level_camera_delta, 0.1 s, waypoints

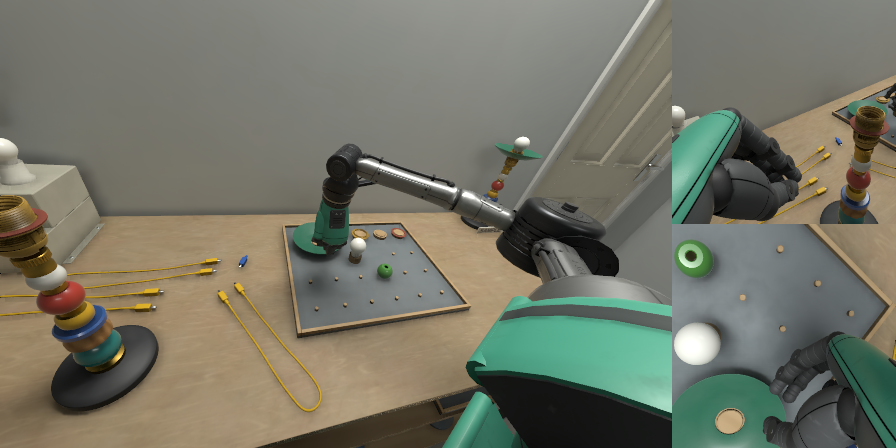R 35 361 489, -20 72 67, 19 69 -69, 20, tips 15 30 124, 23 64 126, 6 64 125, -10 41 66, -22 39 60. L -459 157 127, 59 79 19, -1 25 -97, 0, tips 14 -43 124, 22 -52 126, 4 -52 125, -12 -51 122, -28 -53 109. Base. Head -41 24. Camera 474, 8 55 83, 99 -15 0

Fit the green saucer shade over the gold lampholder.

R507536505502495500500t500500500i500501500m500500500r500500500l500500500 L500500500501499501500t501497499i500503499m500500500r500499500l500500500 B500500500 E504499
